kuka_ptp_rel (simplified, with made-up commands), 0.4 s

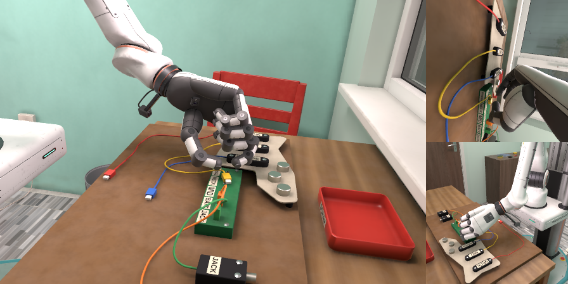R joints -26 12 138 -129 55 67, 582 35 821, 37 -75 -55, 90 44 -1, 7, tips 24 46 154, 25 87 156, 9 62 106, -14 57 94, -30 56 85. Torso joints 397. Base. Camera 621 -515 1106, -12 91 -40, 99 15 6

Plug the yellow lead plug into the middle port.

PTP_REL {A1 -0.18, A2 2.74, A3 -3.11, A4 4.82, A5 2.32, A6 -2.91}
GRIP(6.5)
